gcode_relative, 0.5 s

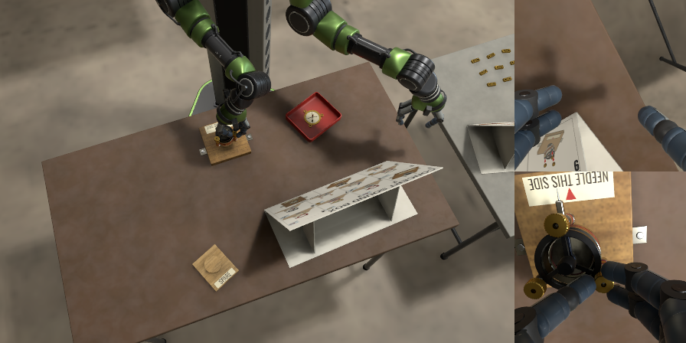R 408 154 100, 0 0 -100, -57 82 0, 6, tips 0 -12 145, 12 10 146, -12 12 147. L 245 691 145, 0 0 -100, -1 100 0, 64, tips 0 41 145, 12 -40 147, -12 -41 147. Base. Camera 1036 419 1341, -38 -12 -92, -27 96 -1

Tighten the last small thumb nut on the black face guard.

T1 G91 G1 X-0.1 Y-0.5 Z8.2 A0.0 B0.0 C0.0 S20.5
T1 M100 (thumb) 0.0 -9.0 0.9
T1 M100 (index) 0.0 10.1 0.6
T1 M100 (middle) 0.0 6.2 0.6
T2 G91 G1 X0.0 Y0.0 Z0.0 A0.0 B0.0 C0.0 S64.5
